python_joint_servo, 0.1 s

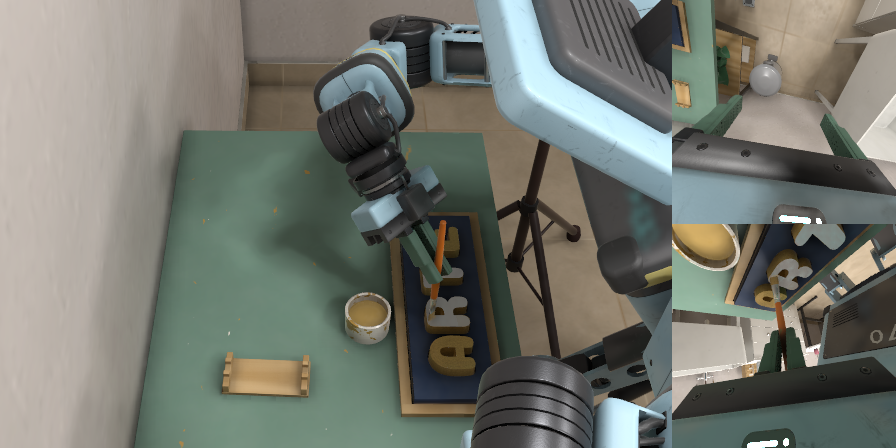R joints 109 26 -68 109 -61 81 128, 365 13 133, -51 51 -70, -72 -70 1, 9. L joints 35 123 19 94 125 -105 14, 395 477 330, 0 0 -100, 0 100 0, 110. Torso joints 299. Base. Camera 525 749 1016, -3 -68 -73, -100 2 2
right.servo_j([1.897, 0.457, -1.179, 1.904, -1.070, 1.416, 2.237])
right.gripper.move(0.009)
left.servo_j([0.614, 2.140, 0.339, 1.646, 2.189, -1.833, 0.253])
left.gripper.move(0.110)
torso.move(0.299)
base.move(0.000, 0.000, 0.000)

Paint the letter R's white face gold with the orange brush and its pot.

right.servo_j([1.896, 0.454, -1.179, 1.899, -1.075, 1.414, 2.232])
right.gripper.move(0.000)
